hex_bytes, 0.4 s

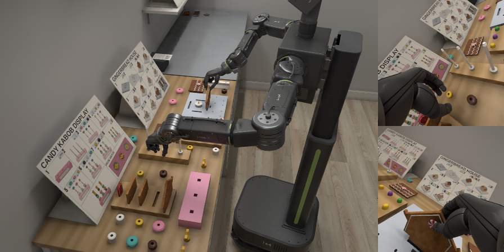R 92 841 1381, -28 92 -27, -96 -26 8, 3, tips 13 34 104, 18 50 106, 4 48 105, -8 34 56, -18 33 50. L -116 807 880, 0 100 0, 72 0 -69, 24, tips 13 -21 104, 20 -58 105, 5 -57 105, -8 -34 56, -18 -33 50. Base. Camera 969, -1 62 79, 100 1 0

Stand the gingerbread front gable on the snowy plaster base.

7E97E2858800800800FFF800800800800800800800800800800800800800800800800800800800800800B49800800800800800800800800800800800800800800800800800800
